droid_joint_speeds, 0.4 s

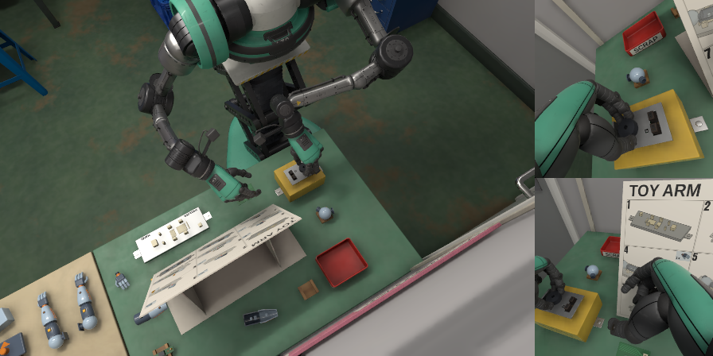R joints -12 33 28 129 74 -73 20, 404 -261 153, 1 65 -76, 100 -1 1, 26, tips 15 18 124, 15 75 125, 6 43 74, -10 40 66, -21 39 60. L joints 80 6 -94 105 36 -103 109, 411 -94 94, 1 0 -100, -97 -24 -1, 21, tips 13 -27 125, 24 -62 126, 6 -64 125, -9 -41 58, -21 -40 53. Torso joints 228. Base. Camera 789 -367 1070, -38 15 -91, 49 87 -6

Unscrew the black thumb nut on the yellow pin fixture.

[0.00, 0.00, 0.00, 0.00, 0.00, 0.00, 0.00, 0.73, 0.000, 0.000, 0.000, 0.000, 0.000, 0.000, 0.000, 0.000, 0.000, 0.000, 0.000, 0.000, 0.000, 0.000, 0.000, -0.02, -0.04, 0.02, -0.04, 0.01, -0.07, 0.07, 0.74, -0.007, 0.048, 0.012, 0.006, -0.027, 0.008, 0.000, -0.023, 0.008, 0.000, 0.002, 0.006, 0.000, 0.002, 0.004, 0.000, 0.000, 0.000, 0.000]
